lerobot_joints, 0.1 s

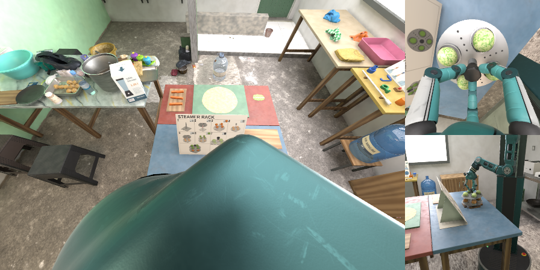R joints 103 -6 115 27 -79 138, 59 -308 148, 0 1 -100, -51 86 1, 29, tips 0 -23 151, 20 11 151, -20 12 152. Torso joints 839. Base. Head -52 62. Camera 70 -51 914, 29 -37 -88, -79 -62 0
{"j1.pos": 103.0, "j2.pos": -6.4, "j3.pos": 114.8, "j4.pos": 26.9, "j5.pos": -79.0, "j6.pos": 137.9, "grip.pos": 20, "thumb_x.pos": 0.0, "thumb_y.pos": -22.8, "thumb_z.pos": 151.1, "index_x.pos": 19.5, "index_y.pos": 11.3, "index_z.pos": 151.1, "middle_x.pos": -20.1, "middle_y.pos": 11.6, "middle_z.pos": 151.6, "t1.pos": 838.6, "forward.pos": 0.0, "left.pos": 0.0, "turn_left.pos": 0.0, "pan.pos": -52.0, "tilt.pos": 61.9}

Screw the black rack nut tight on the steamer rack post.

{"j1.pos": 98.2, "j2.pos": -8.6, "j3.pos": 117.1, "j4.pos": 12.7, "j5.pos": -70.9, "j6.pos": 161.3, "grip.pos": 9, "thumb_x.pos": 0.0, "thumb_y.pos": -11.8, "thumb_z.pos": 146.1, "index_x.pos": 4.5, "index_y.pos": 3.3, "index_z.pos": 144.1, "middle_x.pos": -4.1, "middle_y.pos": 2.6, "middle_z.pos": 143.6, "t1.pos": 838.6, "forward.pos": 0.2, "left.pos": 0.0, "turn_left.pos": 0.0, "pan.pos": -51.9, "tilt.pos": 61.9}
